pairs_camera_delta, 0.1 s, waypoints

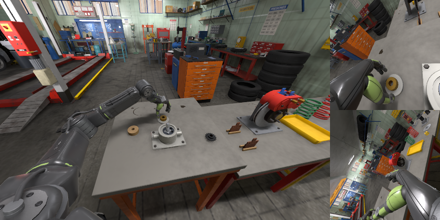R 458 91 121, -64 -50 58, 74 -23 63, 96, tips 15 -12 123, 21 106 124, 4 106 125, -13 107 122, -28 104 102. L -11 20 670, 1 80 59, -67 44 -59, 66, tips 15 -6 124, 24 -87 125, 6 -87 125, -10 -41 66, -21 -39 60. Base. Head 23 36. Camera 466, 0 -81 -59

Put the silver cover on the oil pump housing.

R: position x=+0 y=+0 z=+0 | L: position x=+0 y=+8 z=+6 rotation rx=-0.4 ry=+0.5 rz=+0.4 grip=-3 thumb thumb_x=+0 thumb_y=-4 thumb_z=+0 index index_x=-1 index_y=+1 index_z=+0 middle middle_x=+0 middle_y=+1 middle_z=+0 ring ring_x=+0 ring_y=+0 ring_z=-1 little little_x=+0 little_y=+0 little_z=+0 | base forward=+0 left=+0 turn_left=+0.0 | head pan=-0.3 tilt=+0.1
